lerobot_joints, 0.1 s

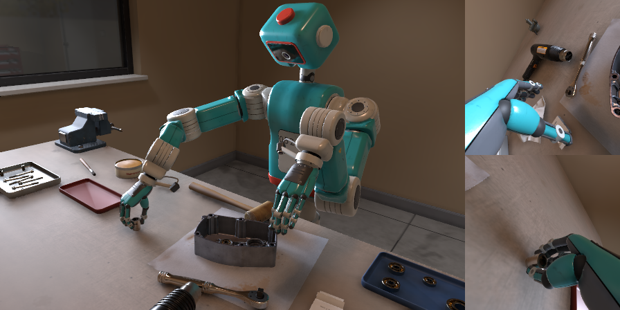R joints 76 40 -77 80 44 -65 58, 472 -170 18, 0 0 -100, 98 -19 0, 15, tips 10 19 82, 14 43 83, 2 43 83, -8 38 81, -19 39 72. L joints 56 9 1 103 10 -116 1, 421 178 141, 0 0 -100, -100 0 0, 63, tips 10 8 81, 14 -69 82, 3 -70 83, -8 -70 80, -19 -69 68. Torso joints 339. Camera 879 423 432, -74 -58 -34, -63 78 2
{"right_j1.pos": 75.6, "right_j2.pos": 39.8, "right_j3.pos": -77.3, "right_j4.pos": 80.1, "right_j5.pos": 44.4, "right_j6.pos": -64.7, "right_j7.pos": 57.8, "right_grip.pos": 23, "right_thumb_x.pos": 10.1, "right_thumb_y.pos": 18.5, "right_thumb_z.pos": 81.8, "right_index_x.pos": 13.8, "right_index_y.pos": 43.3, "right_index_z.pos": 82.9, "right_middle_x.pos": 2.2, "right_middle_y.pos": 42.7, "right_middle_z.pos": 83.3, "right_ring_x.pos": -8.2, "right_ring_y.pos": 38.0, "right_ring_z.pos": 80.6, "right_little_x.pos": -18.7, "right_little_y.pos": 38.9, "right_little_z.pos": 71.8, "left_j1.pos": 55.6, "left_j2.pos": 9.5, "left_j3.pos": 1.1, "left_j4.pos": 102.7, "left_j5.pos": 9.9, "left_j6.pos": -116.0, "left_j7.pos": 1.0, "left_grip.pos": 100, "left_thumb_x.pos": 9.9, "left_thumb_y.pos": 7.6, "left_thumb_z.pos": 81.3, "left_index_x.pos": 13.9, "left_index_y.pos": -69.5, "left_index_z.pos": 82.1, "left_middle_x.pos": 2.7, "left_middle_y.pos": -69.8, "left_middle_z.pos": 82.7, "left_ring_x.pos": -8.3, "left_ring_y.pos": -70.2, "left_ring_z.pos": 80.2, "left_little_x.pos": -18.6, "left_little_y.pos": -68.7, "left_little_z.pos": 67.6, "t1.pos": 339.4}

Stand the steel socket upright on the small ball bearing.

{"right_j1.pos": 76.3, "right_j2.pos": 40.1, "right_j3.pos": -77.0, "right_j4.pos": 80.8, "right_j5.pos": 44.9, "right_j6.pos": -65.6, "right_j7.pos": 57.5, "right_grip.pos": 1, "right_thumb_x.pos": 11.7, "right_thumb_y.pos": 34.4, "right_thumb_z.pos": 76.9, "right_index_x.pos": 13.1, "right_index_y.pos": 34.6, "right_index_z.pos": 80.0, "right_middle_x.pos": 2.8, "right_middle_y.pos": 36.7, "right_middle_z.pos": 80.4, "right_ring_x.pos": -8.2, "right_ring_y.pos": 36.9, "right_ring_z.pos": 80.6, "right_little_x.pos": -18.1, "right_little_y.pos": 38.4, "right_little_z.pos": 71.8, "left_j1.pos": 55.6, "left_j2.pos": 9.5, "left_j3.pos": 1.1, "left_j4.pos": 102.7, "left_j5.pos": 9.9, "left_j6.pos": -116.0, "left_j7.pos": 1.0, "left_grip.pos": 100, "left_thumb_x.pos": 9.9, "left_thumb_y.pos": 7.6, "left_thumb_z.pos": 81.3, "left_index_x.pos": 13.9, "left_index_y.pos": -69.5, "left_index_z.pos": 82.1, "left_middle_x.pos": 2.7, "left_middle_y.pos": -69.8, "left_middle_z.pos": 82.7, "left_ring_x.pos": -8.3, "left_ring_y.pos": -70.2, "left_ring_z.pos": 80.2, "left_little_x.pos": -18.6, "left_little_y.pos": -68.7, "left_little_z.pos": 67.6, "t1.pos": 339.4}
